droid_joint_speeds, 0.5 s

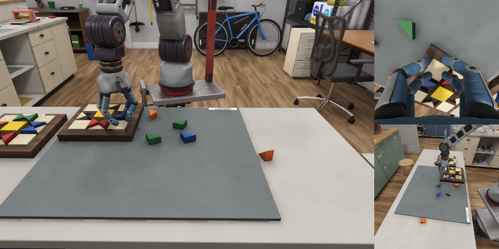R joints 34 21 113 0 46 37, 709 -271 82, 0 0 -100, 33 -94 0, 20, tips 18 -18 146, 18 18 146, -18 18 146, -18 -18 146. Torso joints 345. Camera 1404 -242 443, -83 22 -50, 26 97 0

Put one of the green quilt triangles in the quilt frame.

[-0.38, 0.04, -0.02, -0.02, -0.01, -0.71, 0.84, 0.000, 0.000, 0.000, 0.000, 0.000, 0.000, 0.000, 0.000, 0.000, 0.000, 0.000, 0.000, 0.000]
